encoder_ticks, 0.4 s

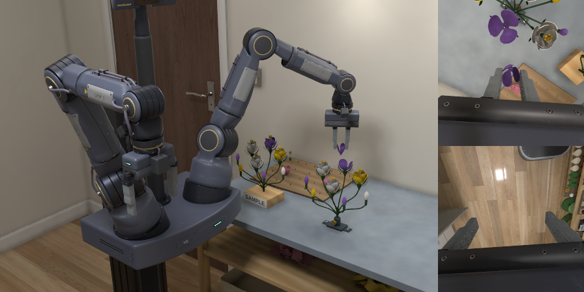R joints 23 -2 18 92 -19 89 -5, 359 -337 415, 0 0 -100, 0 100 0, 110. L joints 12 14 -41 91 -4 62 71, 320 541 261, 0 0 -100, -86 -50 0, 27. Torso joints 575. Base. Camera 1239 -1063 973, -63 68 -36, 74 67 -4
2308,2020,2253,3091,1830,3060,1995,110,2188,2204,1585,3087,2003,2757,2851,27,575,0,0,2048

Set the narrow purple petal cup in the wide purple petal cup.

2308,2020,2253,3091,1830,3060,1994,110,2097,2206,1610,3087,1970,2780,2973,26,575,0,0,2048
